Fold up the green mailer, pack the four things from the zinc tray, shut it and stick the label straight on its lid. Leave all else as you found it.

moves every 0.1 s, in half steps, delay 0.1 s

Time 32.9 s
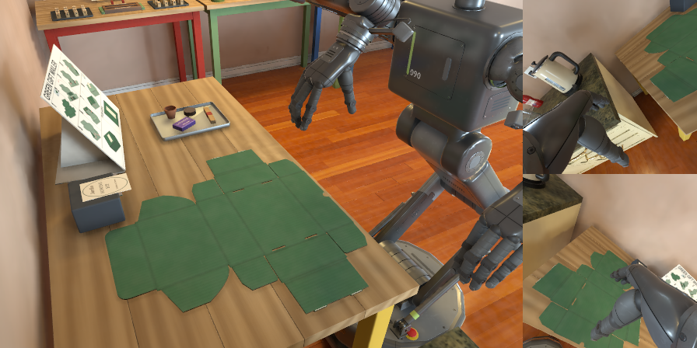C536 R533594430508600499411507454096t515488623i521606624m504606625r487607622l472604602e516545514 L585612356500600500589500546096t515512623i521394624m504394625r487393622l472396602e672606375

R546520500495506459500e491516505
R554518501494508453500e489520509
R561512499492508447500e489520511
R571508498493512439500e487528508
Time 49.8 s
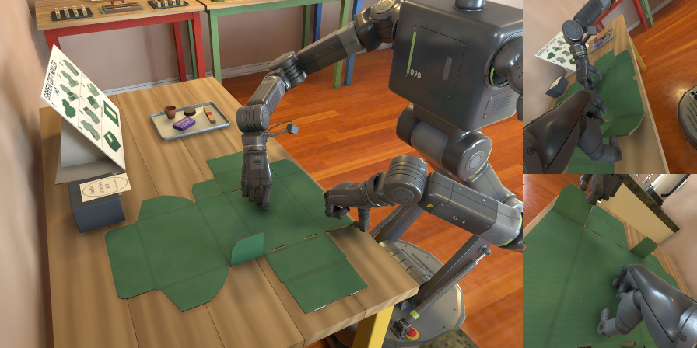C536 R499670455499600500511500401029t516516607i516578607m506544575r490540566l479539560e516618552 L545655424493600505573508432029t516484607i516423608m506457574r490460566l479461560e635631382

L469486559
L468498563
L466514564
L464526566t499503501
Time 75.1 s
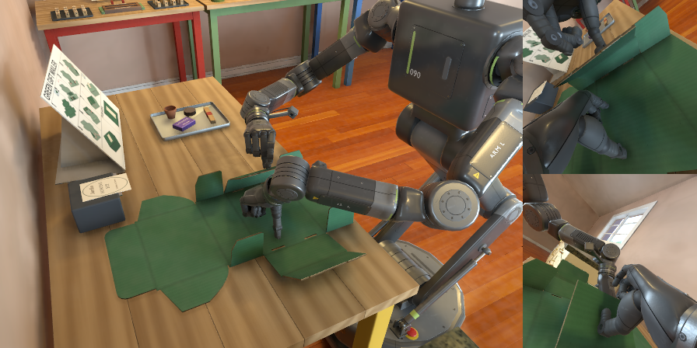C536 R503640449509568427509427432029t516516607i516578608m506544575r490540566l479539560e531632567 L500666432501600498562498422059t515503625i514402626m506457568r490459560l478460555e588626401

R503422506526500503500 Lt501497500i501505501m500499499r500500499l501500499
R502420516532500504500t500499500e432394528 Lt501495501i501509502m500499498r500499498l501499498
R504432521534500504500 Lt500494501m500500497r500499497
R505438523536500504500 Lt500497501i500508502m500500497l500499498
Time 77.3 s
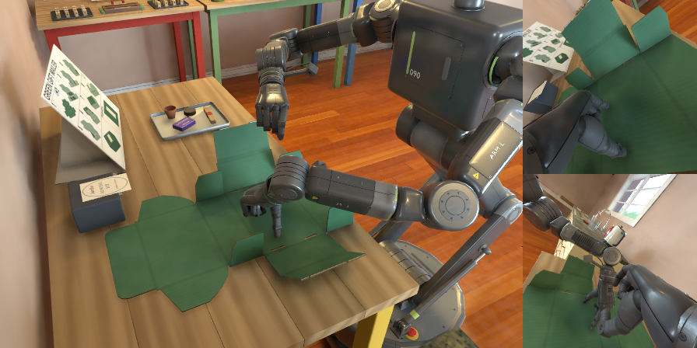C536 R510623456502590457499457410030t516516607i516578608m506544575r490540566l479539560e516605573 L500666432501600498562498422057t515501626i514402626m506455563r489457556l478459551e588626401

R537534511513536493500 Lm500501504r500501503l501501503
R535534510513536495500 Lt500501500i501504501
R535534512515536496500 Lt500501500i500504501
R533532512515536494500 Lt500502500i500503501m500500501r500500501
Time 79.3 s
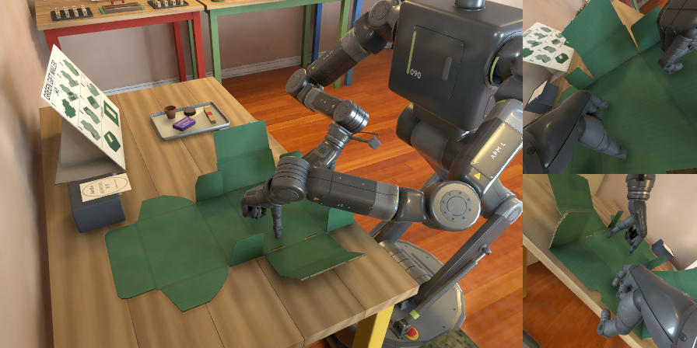C536 R535670466493600495422491437030t516516607i516578608m506544575r490540566l479539560e531635558 L501666431500600498562498422059t515502626i514400625m506456571r490460562l479461556e588626401

R479504489t500501500 L514532502t500494501i501510502m500500497r500500497l500500498
R479502491 L514532502t501493501m500500497r500499497l500500498
R483494492 L514532502i503512503m500500497r500499497l500500498
R481484492 L514532502t503495501i504511503m500500497l500499498
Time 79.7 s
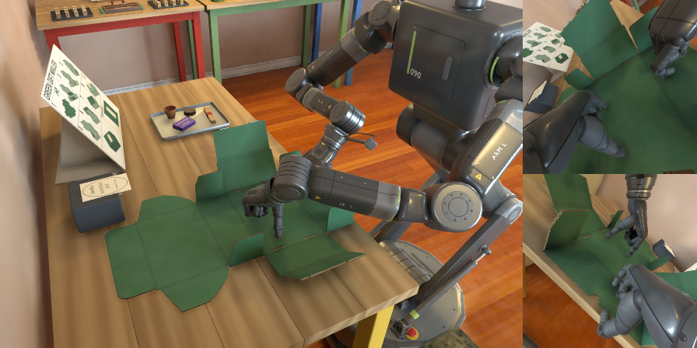C536 R533670465494600495423492437032t517514608i516578608m506544575r490540566l479539560e530634558 L502666432500600497563498422058t512500626i511399625m506456566r490459559l479460553e589627400

R479472489t498503499 Lt503498501i504508503m500499498r500499498
R475462487t497505498 L514532502t504500500i505507502
R472458484t497507496 Lt504501500m500499501r500499500
R466460484t496509495e478480485 Lt504498500i505510503m500500501l500500501
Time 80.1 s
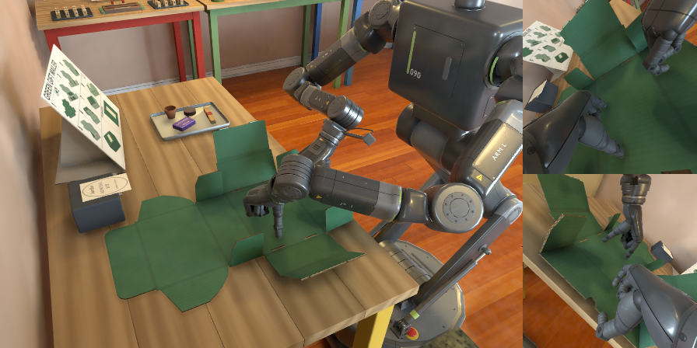C536 R531665464494600495423492437036t518510610i516578608m506544575r490540566l479539560e529633557 L502666432500600497563497423058t511500626i510398624m506455564r490458557l478459552e589627400

R464460482t496510494e478478485 L510532501t504499500i505510503
R462464481t496511494e480480485 Lt504500500i504509503
R468470482 L508530501t505502500i504507503m500500501r500501501
R485474492t501498501 L506532499t504502500i504506502m500501502r500501502l501500501
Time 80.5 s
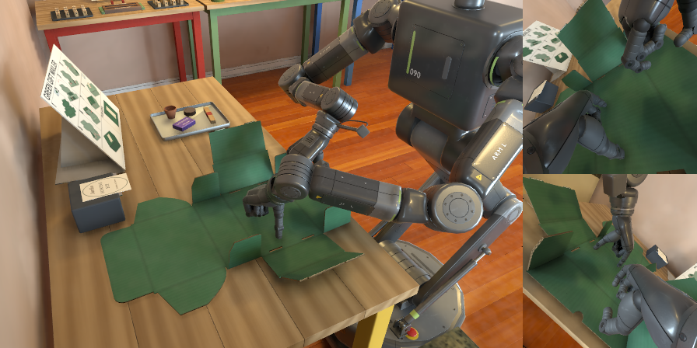C536 R525658461493600495422491437025t514521605i516578608m506544575r490540566l479539560e525629554 L502666432500600497563497422060t511502625i510397624m506455565r490457557l478459553e589627400

R510466513t502495502 L502532496t504503500i504505502m500501503r500501503l501501502
R531462528 L499532494i504504502m500501504r500501503l501501503
R525472525 L499532494t502503500i503503502r500501503l500501503
R509490511 Lm500500503r500501503
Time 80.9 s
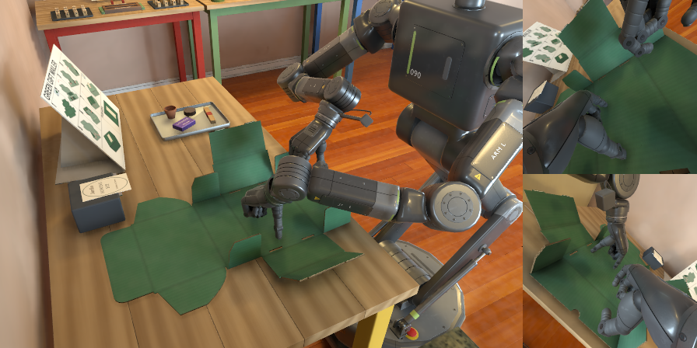C536 R528652464493600494423491437029t516517607i516578608m506544575r490540566l479539560e524628553 L501666431500600498562498422061t514503625i513398625m506457569r490459561l479460555e588626400

Lt500501500i501504502m500500502l500500502
Lt500496501i501508502m500499500r499500500l501500500
Lt500493501i501511502m500500497r500500497l501499498
hold
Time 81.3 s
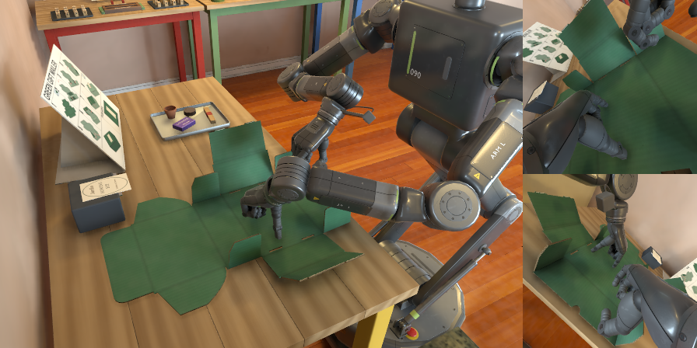C536 R529651465493600495422491437029t516516607i516578608m506544575r490540566l479539560e524628554 L501666431500600498562498422060t515503626i514399625m506456570r490459563l479460557e588626401

Lt500496500i501509502m500500497l500500498
Lt500498500i501507502m500500497r500499498l500500498
Lt501500500i501505502m500499498
Lt500501500i501504501m500499500r499499500
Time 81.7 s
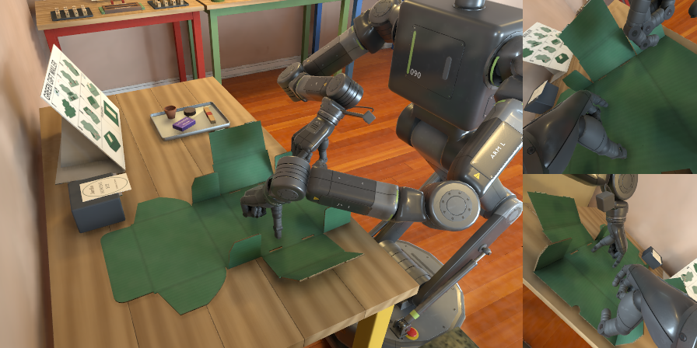C536 R529651465493600495422491437029t516516607i516578608m506544575r490540566l479539560e524628554 L501666431500600498562498422060t515502625i514399625m506456566r490459559l479460554e588626401

Lt500502500i501503501m500500502r499500501l500500501
Lt500502500m500501503r500500503l500500502
Lt500503499i501503501m500501504l500501503
R502520500 Li501502501r500500503
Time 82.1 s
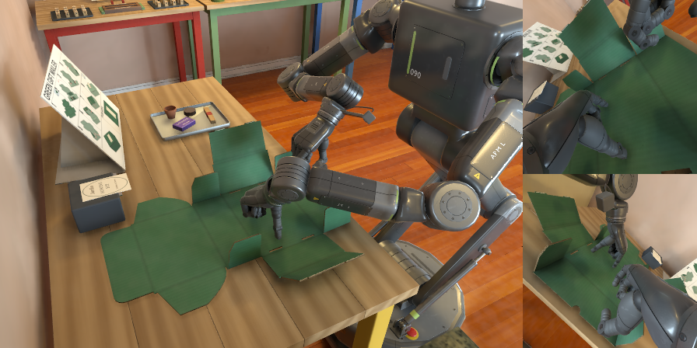C536 R529651465493600495422491437029t516516607i516578608m506544575r490540566l479539560e524628554 L501666431500600498562498422060t515503626i514398625m506456568r490459561l478460555e588626401

R514554504498498502500 L504534497t500501500i501505502
R519578508496498503500e528524532 L502534496i501504501
R517578508496498503500e527522529 L502536496t500501500i501503501
R510562503498498502500e520516521 Lt499499500i500505501r500500499
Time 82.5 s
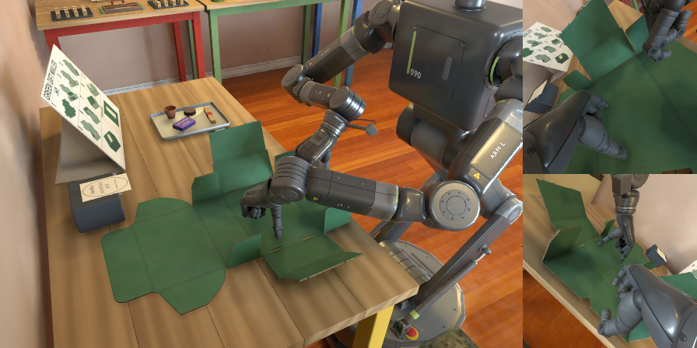C536 R532662466491599493423489437029t516516607i516578608m506544575r490540566l479539560e527631557 L500666431500600498562498422061t516503626i515399625m506457570r490459563l478461556e588626401

R500544498 L502536496489498489500t499500500m500500499
R491528495500500502500 L504536497i500504501
R483512492498500502500 L508538497t499501500
R479502491498500504500 L510538499t499502499i500503501
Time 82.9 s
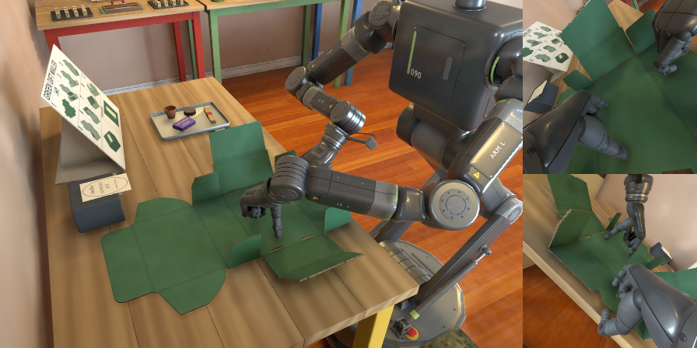C536 R532670465490599492424487436029t516516607i516578608m506544575r490540566l479539560e530633560 L500666431501600498562498422061t515503626i515398625m506457570r490459562l478461556e587626401

R477502491498500504500 L512536501m500500501r500500501
R481496492495500505500 L514536502
R483486494493500505500 L512536501t501498500i502507502
R481476494493502505500 L512536503t502494501i503511503m500500498r500500498l501499499
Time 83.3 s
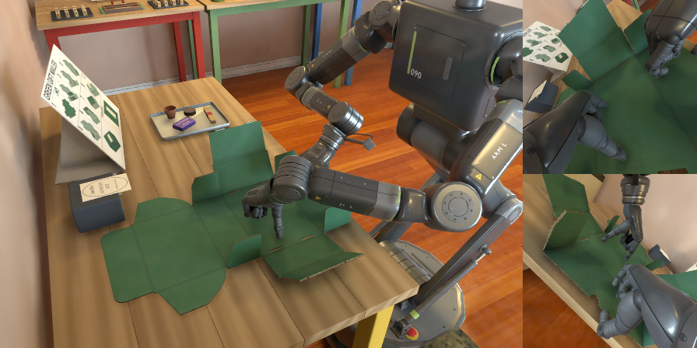C536 R530669464488599490425484436032t517514608i516578608m506544575r490540566l479539560e530633560 L502666432500600497563498422062t513504625i511397624m506457570r490459563l478461556e589627400

R479466491 Lt503490502i504515504m500500497r500500497l501499498
R473462489500502502500t498505498 Lt503493502i504512504
R469462486502500498500 L510536501493502489500t503497501i504509503m500500497r500500497l500499498
R469468486502500496500t497508497e478480483 L512536501t503499501i505507503m500499498r500499498l500499498
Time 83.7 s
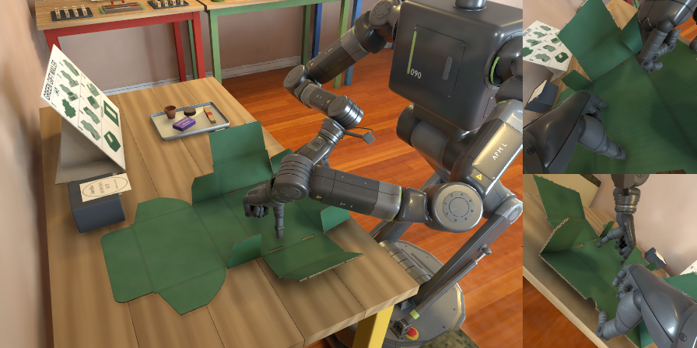C536 R528663463487598489424483437034t518511609i516578608m506544575r490540566l479539560e529632559 L502666432500600496563497423061t512502625i510397624m506457568r490459560l479460554e589627400

Rt497508496e483484488 Lt503495501i504511504m500499498
Rt496509496 Lt503494501i504513504m500499498r500499498l500500498
R483500492500502502500t496510496 Lt504490501i505516504
Rt496510496 Lt504491502m500500498r500499498l500500499
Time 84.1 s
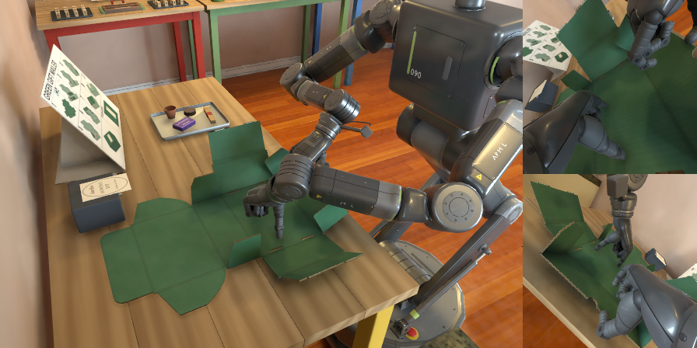C536 R527660463489599490425485436033t517513608i516578608m506544575r490540566l479539560e526630558 L502666432500600496564497423061t511503625i510397624m506455565r490458558l478459552e589627400

Rt496509496 Lt503493502i504513504l500499499
Rt497509496 Lt503496501i504512504
R479502493t497508496 Lt503499500i504509503
Lt504497501i505511504m500500501l501500501
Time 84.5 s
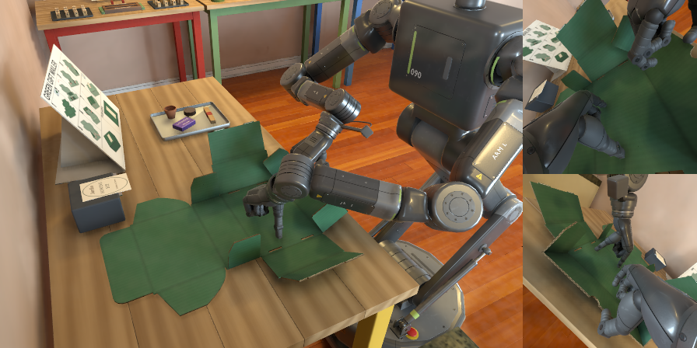C536 R528660463489599490424485436030t516516607i516578608m506544575r490540566l479539560e526630557 L502666432500600496564497423060t511501626i510398624m506456563r490457556l478458551e589627400

Lt504494501i505513504
Lt504496501i505511503m500499500
R473498491 Ll500500499
R463488486502500500500 Li504510503
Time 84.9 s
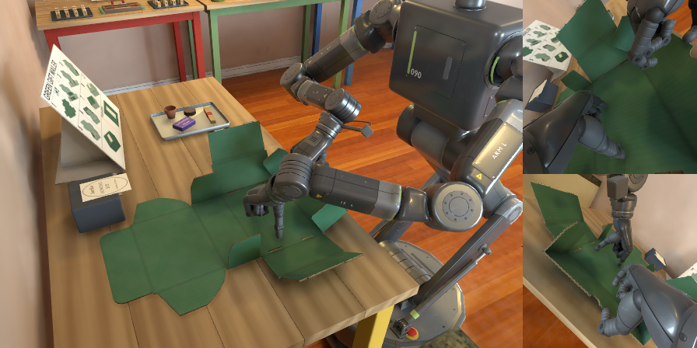C536 R528660463489599490424485436029t516517606i516578608m506544575r490540566l479539560e526630557 L502666432500600496564497423060t512502625i510398624m506455564r490457557l479458552e589627400

R458482481 Lt503497501i504508503
R456480481502502498500 Lt503498501m500501500l500500501
R456486481502502498500 L512536499i504507503m500501501r500500501
R456490481504502498500t498504498 L510536499i504509503l501501502
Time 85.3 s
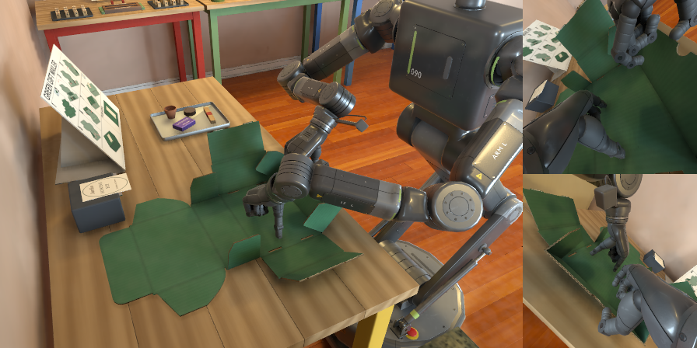C536 R523654460491599491424488436026t515519605i516578608m506544575r490540566l479539560e523627555 L502666432500600496564497423060t512501626i510398624m506455564r490457556l478458551e589627400

R474488495504500498500t498501499 L504534497t503495501i504512504l501501500
R508468515502500496500t499499500 L497532492495502489500t503494501m500500499r499500499
R523464527t499498501 L495530489t502493501i504512503l500499499
R516476518t500497501
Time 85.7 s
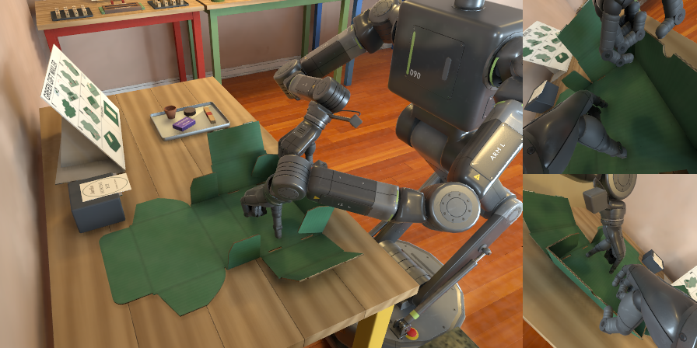C536 R521650461493600494424491436024t514521605i516578608m506544575r490540566l479539560e521625553 L500666431500600497563498422059t516502626i514399625m506456564r490457557l479459552e588627401

Rt502496502 L503532492493500491500t499495500i501511502
Rt502496502 Lt499499500i501508502
Lt499501500i501506502
Lt499503499i501504501m500500502r500501501l501501501
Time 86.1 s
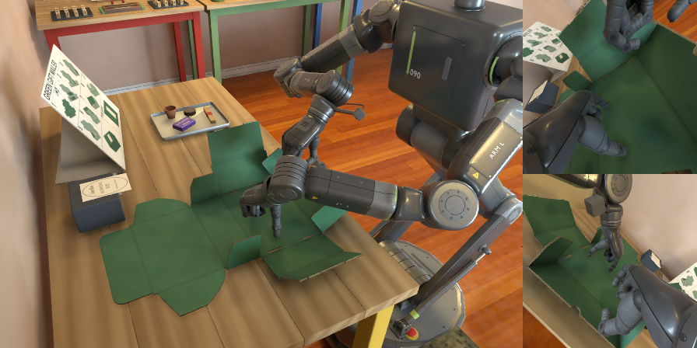C536 R523649463493600494424491436029t515517607i516578608m506544575r490540566l479539560e521624554 L500666431500600498563498422057t516499626i515400625m506456563r489457556l478458551e587626401

Rt501498504i500503506m500500504r500500501 Lm500500503r500501502l501501502
Rt502491512i501511514m499501520r499499514l500499504 Lt499503499m500500503r500501503l501501503
Rt502481516i502521516m498522542r498510540l501500525 Lt499502500m500500502
Rt499476512i504523510m498555545r496544554l497523546
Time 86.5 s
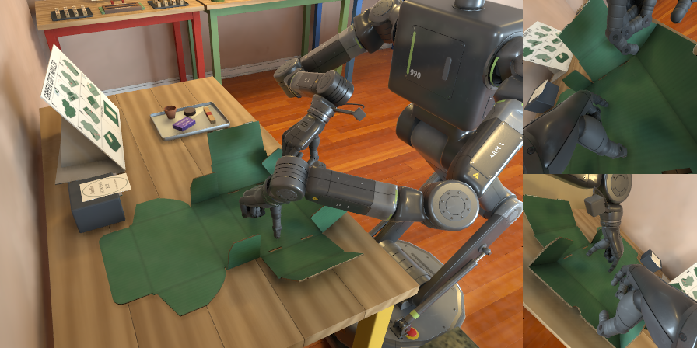C536 R523649463493600494424491436038t517511615i516586618m505543587r490539573l479538562e521624554 L500666431500600498563498422059t516501625i515399625m506456566r490458559l479459554e588626401

Rt499481505i505515503m499554530r498564541l492558540
Rt498489500m500538510r499550518l492561519 Lm500500501
Ri502501500m500519500r501530500l495544497
Rr500512498l500515495
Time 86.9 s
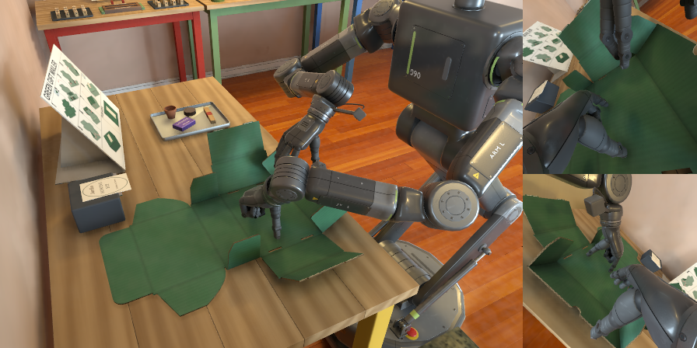C536 R523649463493600494424491436096t516489623i521605625m504599626r487597623l472593607e521624554 L500666431500600498563498422059t516501626i515398625m506456567r490458560l479459554e588626401

Rl501506497 Lr500500501
Rl501503498 Lt499502499i500504501m500501501l500501501
Lt499503499r500501501
Li500503501m500500502r500501501l500501501
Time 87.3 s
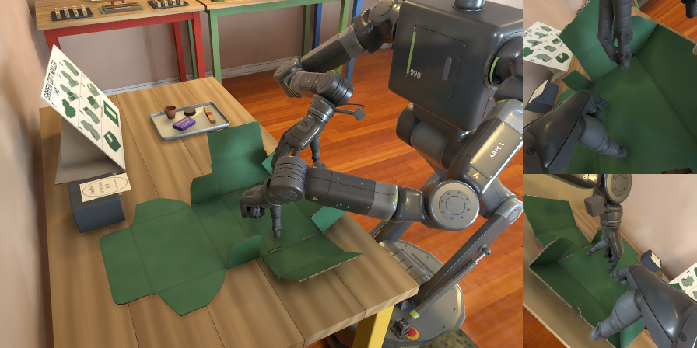C536 R523649463493600494424491436096t515488623i521606624m504606625r487606622l473602603e521624554 L500666431500600498563498422059t516502626i515398625m506456568r490458560l478460555e588626401

R501510506495500505500t500510502i500495501m500495500r500495500l500496502 Lt499504499m500500502r500501502l501500501
R512526522486502516500t500508502i500492501r500494500l499498501 Li500503501m500500502l501500502
R518538530481504524500t500516503i500495502m500497501r500494500e535522559 Lm500500502r500500502
R515538528479504526500t499502500i500498500m500499500r500499500l499499500e537522557 L506532499i500503501
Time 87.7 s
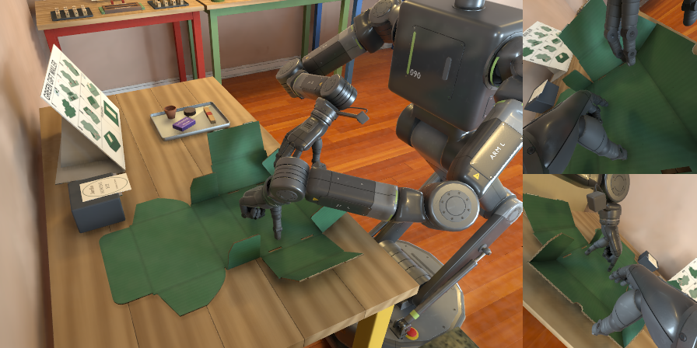C536 R524652465486598488424482438090t516495625i521599625m504602625r487602622l473597606e523626558 L500666431500600498562498422062t515504625i515397625m506456570r490459562l479460556e588626401

R495526511483504520500t499501500i500497500m500496500r500496500e524512537 L506532501t500502500m500500502r500500501l500500501
R471514492t500497499m500497500r500496500 Lr500500501
R452496478502502496500m500496500 L506530499
R445484471512500485500t500509501i500496501 L508530499t501499500i501504501
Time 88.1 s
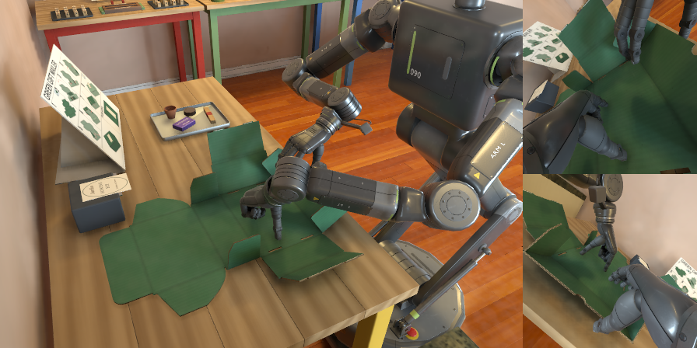C536 R522656466474595480426468442084t515498625i521596626m504599626r487597621l473593608e528629565 L500666431500600498563498422063t514505625i514398625m506456572r490459564l478461558e588626401

R443478469517500478500t500525501i499490501m500495500r500497500l500501500 Lt501495501i501508502m500500498r500500499l501500499
R443484469521500472500t501531500i499487501m500494500r500497500 Lt501494501i501510503m500500497r500500497l501499498
R449494474524500471500t501522500i500493500m500496500 Lt502496501i502509503m500500497
R458500479524500469500t500485499i501509499m500502500r500502500l500503499e470468450 Lt502498500i502507502m500500497r500500497l500500498
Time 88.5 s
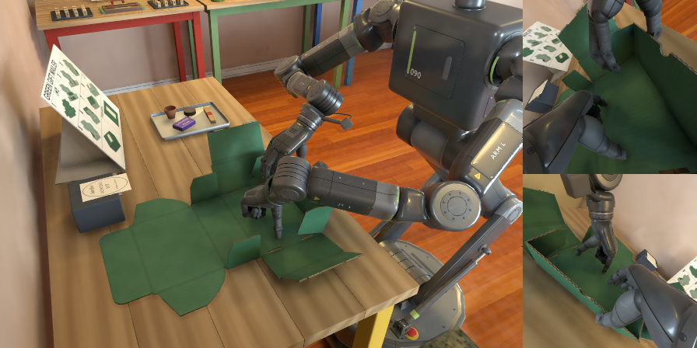C536 R513653461490599492422488439060t516514626i520585627m504593626r487594621l473594607e521624558 L501666431500600497563498422061t513503625i513397624m506456570r490459562l479460556e588626401

R472508484524500469500t499478498e475474457 Lm500500497r500499498l500500498
R483520492524500469500t499478497 L508530499t502498501
R494532497526500469500t498488497i500503499 Lt501499501i502504502
R500542502526500469500 Lt501500500i502503501m500500501r500500501l500500501
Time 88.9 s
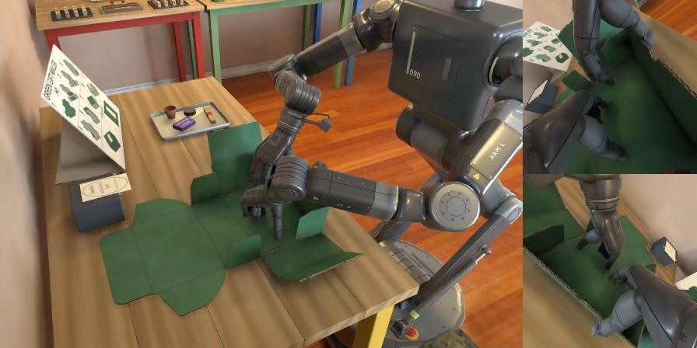C536 R509656459512599509422515439090t517491623i521596626m504596626r487596621l473596607e516619549 L500666431500600497563498422061t514504625i513399625m506456567r490458560l478460554e588626401

R503542504521498474500t497500500 Lt501501500i502502501m500500502
R505536505512500483500t498504501 Lt501505499i502501501m500500504r500501503l501501502
R505528505505500493500t498507501 Lt501508498i502498500m500500506r500501505l501502503
R505528507505500495500t499508501 Lt502509497i503497499r500501505
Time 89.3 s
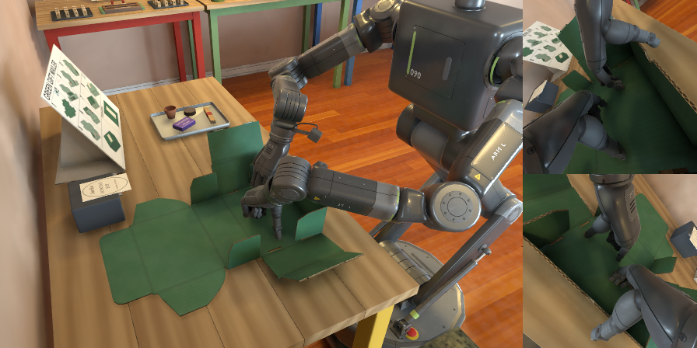C536 R511661460526594520426533442092t515489623i521596625m504596626r487596621l473596607e516619543 L501666431500600497563498422061t513503625i513397624m506456570r490459562l479460556e588626401

R505526507t499508501 L503518492t502509497r500500502l500500502
Rt499506501 L494494483t502506498i504498500r500500501l500500501
R505526507t500505501 L487472476497494490500t501504499m500500501l500500501
Rt500504501 L485452474505486491500t500500501i502503501l500500501
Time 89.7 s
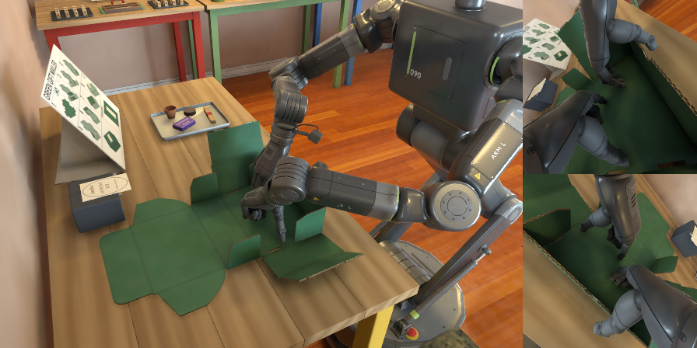C536 R511662460526595520426533442084t514497624i521595625m504595625r487596621l473596607e517620543 L501666429503600496563495422074t516514622i516392623m506456574r490460565l479461558e588626400

L489444476511476491500i500502501
L492448479515470492500i499501500
Rt500504501 L494450481517466492500
L494452481517466492500i499500500
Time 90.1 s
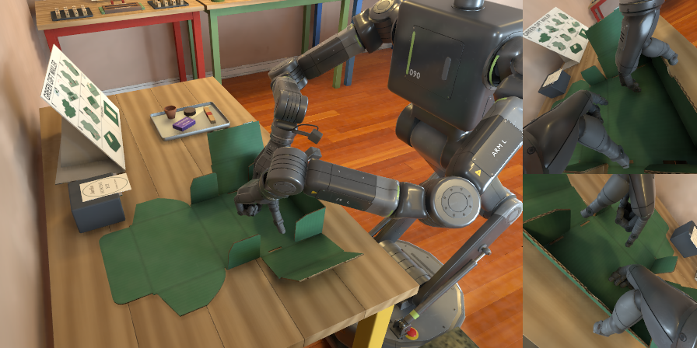C536 R511662460525595519425532442083t514497624i521595625m504595625r487596621l473596607e517620544 L499655425508599506575498434072t515513623i516395624m506456574r490460566l478461559e586622398

Ri500502501m501502501 L492452481517468492500
Rt501504502 L492454481519468492500
Rm501503500 L492454481519466492500
L494456481519466492500
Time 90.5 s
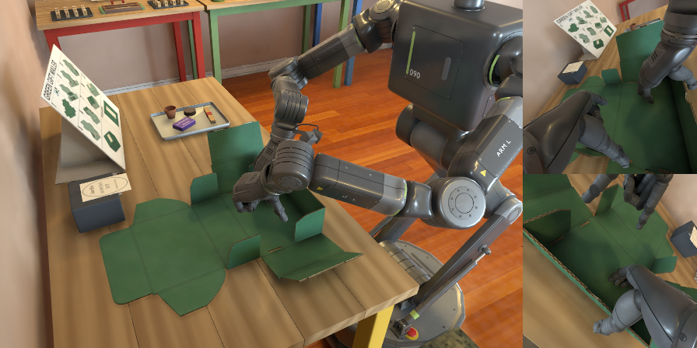C536 R511662460525595519425532441083t514497625i521595626m504595626r487596621l473596607e517620544 L498646422511597521588500453072t516513623i515394624m506456574r490460566l478461559e586620396

Rt501502501i499504499m500501500r500498500l499500500 L494462481519468494500
Rt501508501i499500500m500498500r500495500l500497501 L494472479521468496500e514500488
Rt501507501 L492482481522468499500
L494490479522468501500
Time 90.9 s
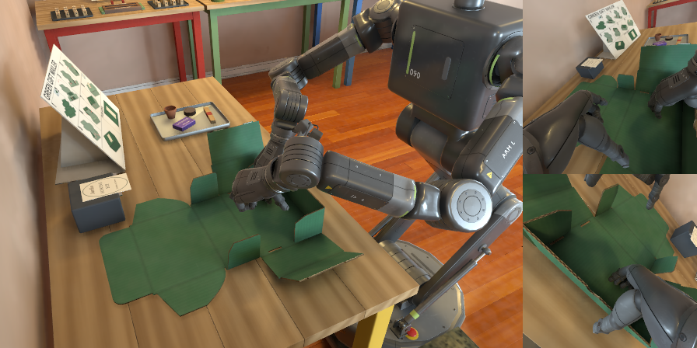C536 R511662460526595519426532441082t515498625i521595626m504595625r487593621l473593608e517620544 L497638418508593536597502475072t516513623i515394624m506456574r490460566l478461559e588620394

L494500481522468503500
L494500481524468503500
L496500481524468503500
L496500481522470505500
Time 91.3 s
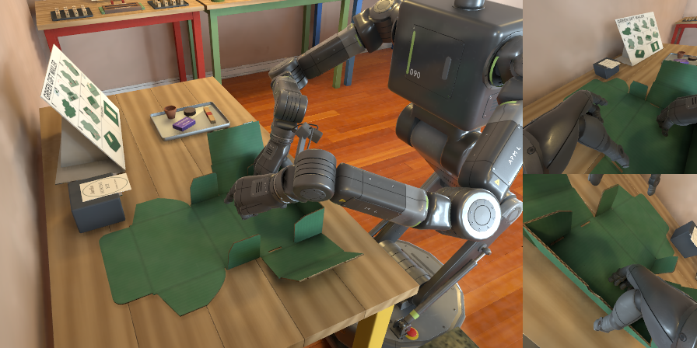C536 R511662460526595519426532441079t515500625i520594626m504594625r487592621l473590609e517620544 L495637415496586551600505498072t516513623i515394624m506456574r490460566l478461559e593624393

L496502481522470505500
Ri501500500 L494502481524470503500
L494500481524468503500
L496500483524468503500
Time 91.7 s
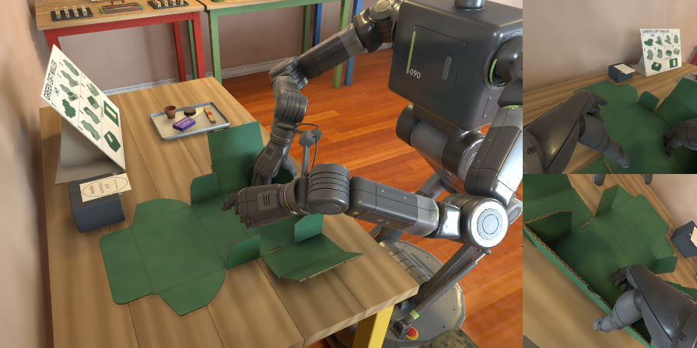C536 R511662460526595519426532441079t515501625i520594626m504594625r487592621l473590609e517620544 L494637412482576562598507520072t516513623i515394624m506456574r490460566l478461559e598629394

L496500483524468503500
L496502483522470503500
L496502485522470505500
L496502485522468505500
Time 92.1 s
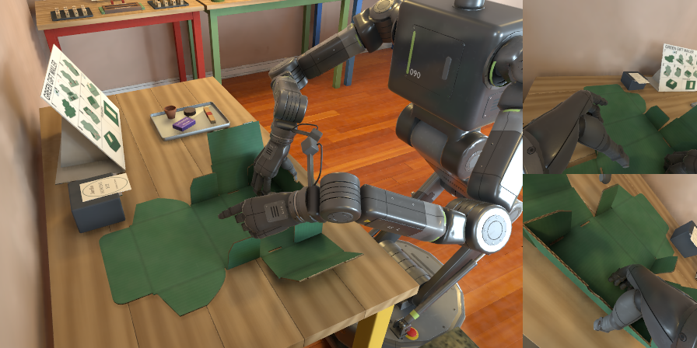C536 R511662460526595519426532441079t515501625i521594626m504594625r487592621l473590609e517620544 L493636409466565568591504542072t516513623i515394624m506456574r490460566l478461559e603634396

L495500487518474502500
L497500494510486501500
hold
hold
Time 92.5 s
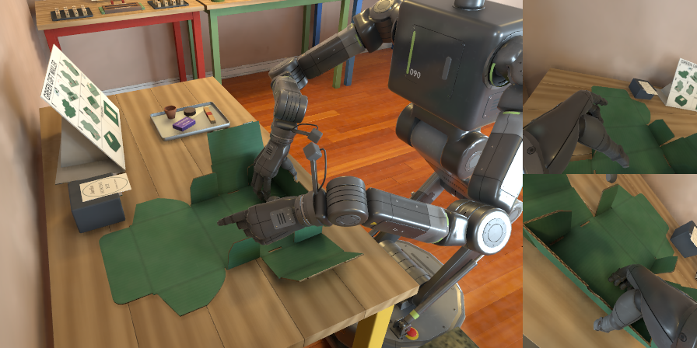C536 R511662460526595519426532441079t515501625i521594626m504594625r487592621l473590609e517620544 L492636407455557568583500555072t515513623i515394624m506456574r490460566l478461559e606638400

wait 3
Lt500503499i500496498m500499504r500500501
Lt499510495i502487493m499490521r500501512l501501504
Lt500518489i504480487m497456539r497477541l499493530
Lt501520486i505479485m498423531r496434546l494459546
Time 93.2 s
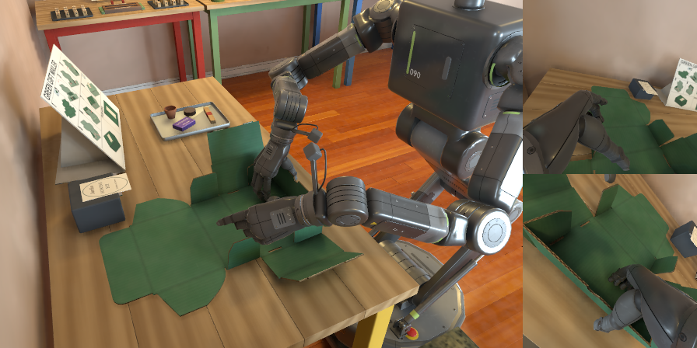C536 R511662460526595519426532441079t515501625i521594626m504594625r487592621l473590609e517620544 L492636407455557568584500555082t515518620i516389622m505453587r490461573l479462562e606638400

Lt500515488m501423512r497411525l489421526
Li502493493m499450494r500430500l491421496
Lt497503497l494451479
Lt500501499r501490494l501486488
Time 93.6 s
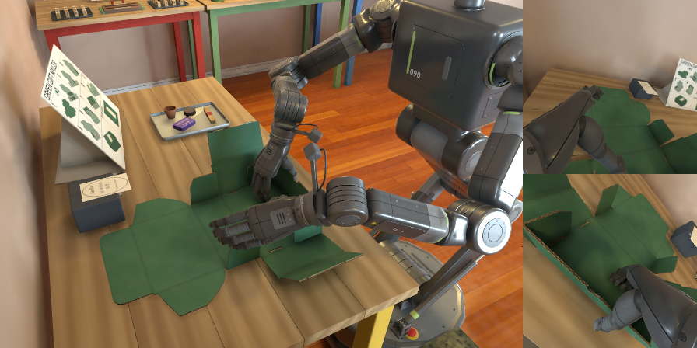C536 R511662460526595519426532441079t515501625i521594626m504594625r487592621l473591609e517620544 L492636407455557568584500555096t515536607i521371608m505372609r487375608l469385593e606638400

L498508498t500498502i500503503m500503503r500502502l503502502
L492544497t501492507i500509508m500509508r500509508l504507507
L489584495t500488509i500512510m500512510r500512509l502506507
L494598497t500488508i500513509m500512509r500512509l501507507
